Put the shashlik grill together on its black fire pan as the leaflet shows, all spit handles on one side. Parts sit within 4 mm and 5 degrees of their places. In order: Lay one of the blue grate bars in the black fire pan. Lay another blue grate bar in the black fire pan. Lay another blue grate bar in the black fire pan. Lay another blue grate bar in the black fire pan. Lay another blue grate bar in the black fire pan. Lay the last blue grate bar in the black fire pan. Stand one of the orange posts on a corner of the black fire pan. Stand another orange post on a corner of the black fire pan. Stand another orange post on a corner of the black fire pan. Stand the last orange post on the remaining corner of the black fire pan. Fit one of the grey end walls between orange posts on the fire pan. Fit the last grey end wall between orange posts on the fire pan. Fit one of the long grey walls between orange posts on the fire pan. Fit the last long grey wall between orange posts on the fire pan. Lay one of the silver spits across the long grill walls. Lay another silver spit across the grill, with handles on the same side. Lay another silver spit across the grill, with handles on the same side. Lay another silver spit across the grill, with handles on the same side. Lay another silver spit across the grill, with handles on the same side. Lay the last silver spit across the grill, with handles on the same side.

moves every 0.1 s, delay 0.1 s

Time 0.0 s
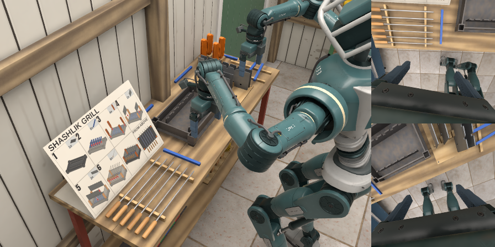C541 R566700560500600500567500574110e629651601 L518696468500600500567500575110e544651398

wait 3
L500501499501499500500
L500502498501498499500
L500502498501498499500e502503497
L500502498501498499500e502503497
L500503498502497499500e502506496
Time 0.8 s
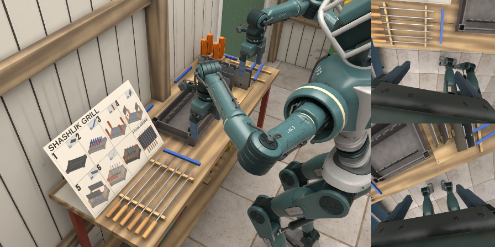C541 R566700560500600500567500574110e629651601 L518697467501600502565498576110e544653397

L500504498502497498500
L500505498503497498500e502511495
L501505499503497498500e500514497
L501505501503497498500e499513498
L502506502503498497500e498514499
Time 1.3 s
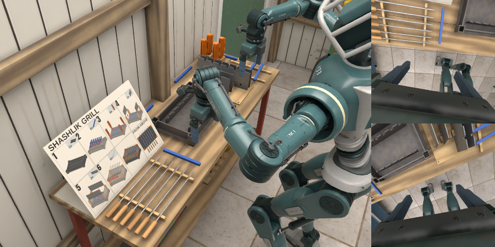C541 R566700560500600500567500574110e629651601 L518699467505600507560492580110e545659395

L502506504503498497500e497514500
L502506506503498497500e495515502
L502506507502499497500e494514503
L503506509502500498500e494511503
L503505510502500498500e492510505
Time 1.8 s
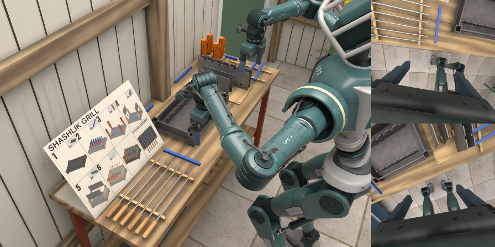C541 R566700560500600500567500574110e629651601 L519702470510599512557484581110e542666396

L503504511502501498500e492510507
L503503512e491510508
L503502513500501499500e490509510
Re500498499 L503501513500502500500e490504510
Re500499499 L503500513500503500500e491500510
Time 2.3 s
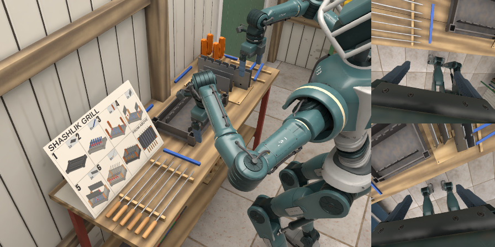C541 R566700560500600500567500574110e629650601 L521704476513598514558481579110e537671401

L503499513499503501500e490500511
Re500499499 L502498512498502501500e490497512
L501498510497502502500e492495511
Re500499499 L500496509498502503500e492493510
Re500503500 L501496507497501502500e492492508
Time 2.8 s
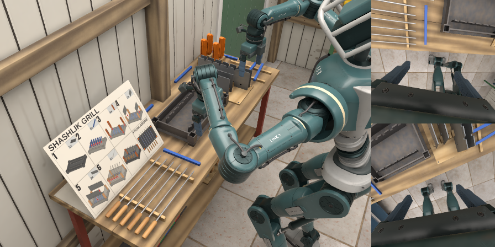C541 R566700560500600500567500574110e629650601 L522703482511599510562485577110e532669407

L500495506497501503500e494493509
L499495505497501503500e495491509
L499496504497501503500e497489505
L498496503497500503500e497491505
L498496502497500503500e498491504
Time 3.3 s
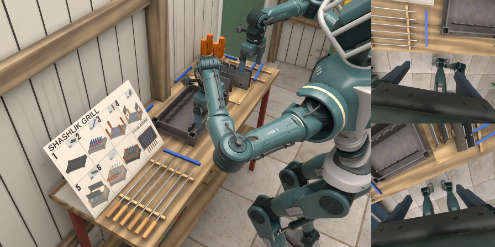C541 R566700560500600500567500574110e629650601 L522701485505600504564493577110e530664411

L498496501498500503500e499492503
L499496500498500503500e499494503
L499498500e499496503
L499498500499500501500e500496501
L499499500499500501500e500496501
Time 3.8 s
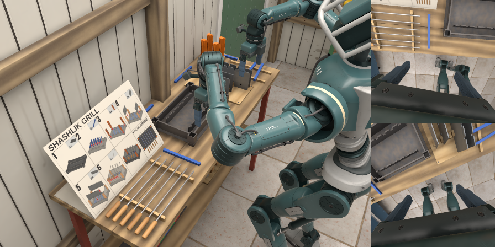C541 R566700560500600500567500574110e629651601 L521699485501600501564499577110e529661412

hold
L500500500
hold
hold
R511501506500502500500
R523502514500505500500
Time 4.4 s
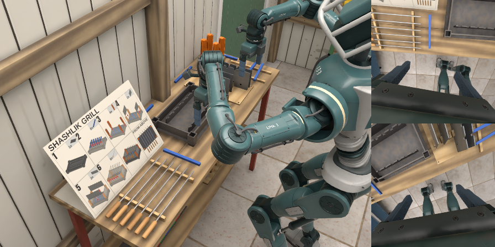C541 R566700560500600500567500574110e630651602 L521699485500600500564500577110e529660412

R535502522500509500500
R545503527500512500500
R551504531500515500500
R553504532500518500500
R553504532500520499500e563507512
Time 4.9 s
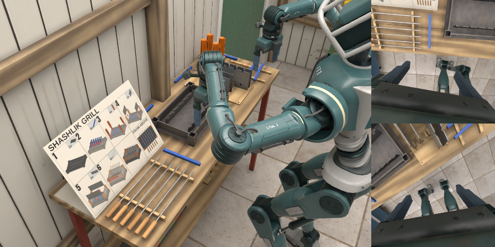C541 R589702574499600500582501558110e657654613 L521699485500600500564500577110e529660412

R554504532500521499500e566508506
R554504532500521499500e566511500
R553504532500521499500e564513494
R553504532500520499500
R553504532500519499500
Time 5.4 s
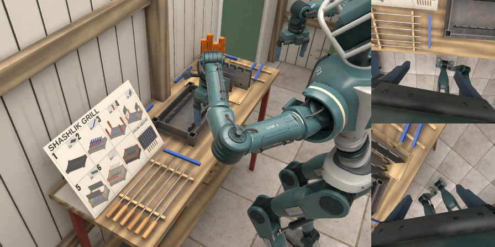C541 R618704591500600500598501522110e694661612 L521699485500600500564500577110e529660412

R550504530500516499500
R545504528501512499500
R535503522501508499500
R523501514500505500500
R511500507
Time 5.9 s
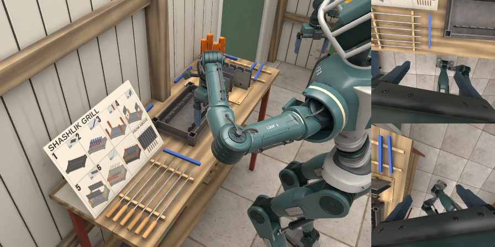C541 R642706605500600500600500498110e716669602 L521699485500600500564500577110e529660412

R503500503
hold
hold
B501500501
B509499507
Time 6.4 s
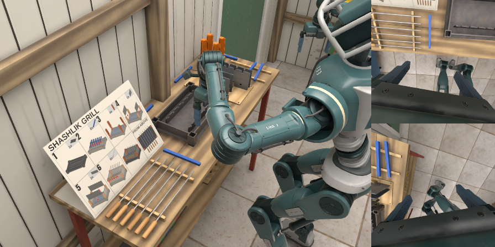C541 R644706607500600500600500497110e717669601 L521699485500600500564500577110e529660412

B523499518
B539499530
B549498538
B553498541
B550498538
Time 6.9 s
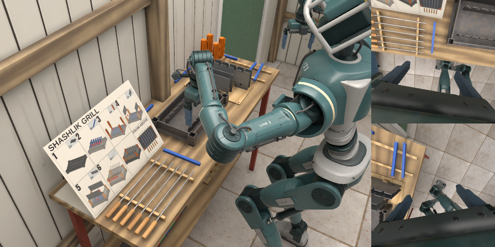C541 R619706619500600500600500507110e688669623 L508699486500600500556500583110e523660414

B541499532
B527499521
B510500509
hold
hold
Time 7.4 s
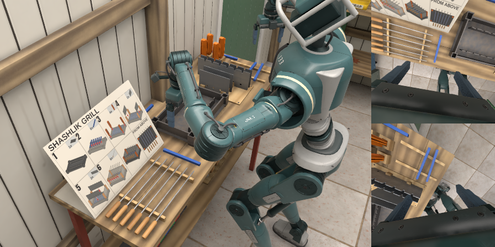C541 R596707627500600500599500516110e669669635 L497699485500600500549500587110e519660415

hold
hold
hold
hold
L500512502500500500460
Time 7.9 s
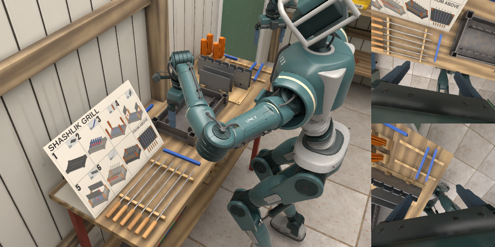C541 R597706626500600500599500515110e670669634 L498699485500600500549500587110e519660415

L500525504500500500460
L500539506500500500460
L499549507500500500460
L499556508500500500460
L499558509500499500460
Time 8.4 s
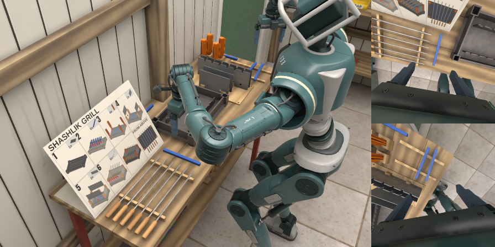C541 R597706626500600500599500515110e669669634 L498718488500600500549500587077e517665416

L500555508500499501465e491506511
L500549507
L499536505
L500524503
L500512502
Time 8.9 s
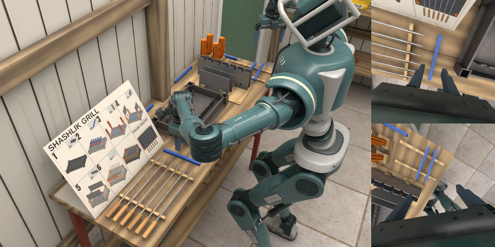C541 R597706626500600500599500515110e669670634 L498744492500600500548500588038e513669421

hold
L500500500
hold
L500501500500500500484
L501510501
L501519501500500499500
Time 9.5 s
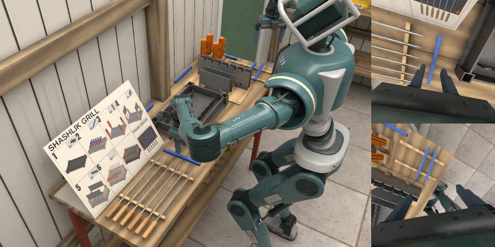C541 R597706626500600500599500515110e669670634 L498746492500600500548500588033e512670422

L500522500
L500521500
L500517500
L500512499
L500506500
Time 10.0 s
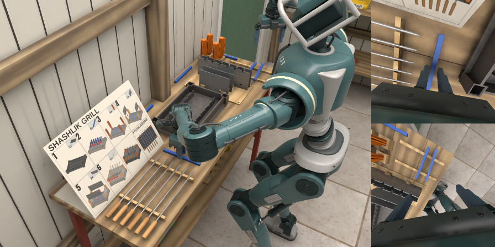C541 R597706626500600500599500515110e669670634 L498757492501600500548500588022e511673425

L500502500
hold
hold
L500500500500500500478
hold
hold
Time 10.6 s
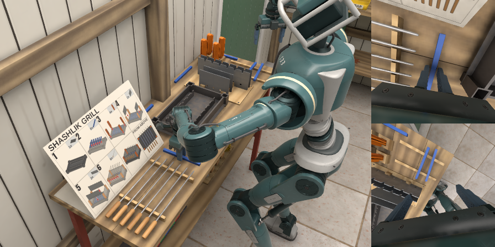C541 R597706626500600500599500515110e669670634 L498758492501600500548500588012e511673425

hold
L500497500
L500485500
L500471502
L500460512e499486502
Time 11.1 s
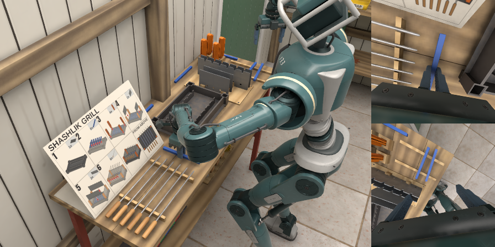C541 R597706626500600500599500515110e669670634 L498752493501600500548500588012e512671423

L499457526e490483517
L497472546500501501500e479486539
L496491562501502501500e474492556
L496499567501502500500e477496564
Re500499500 L497499563500502500500
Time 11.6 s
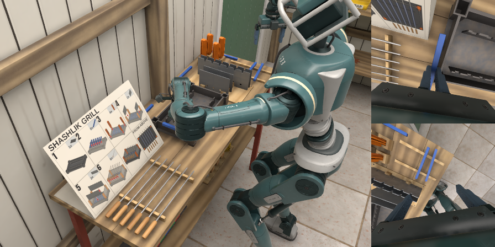C541 R597707627500600500599500515110e669670634 L496740518500600500550500587012e501665446

L498499549
L498500532
L498500515501500501500
hold
L500500500
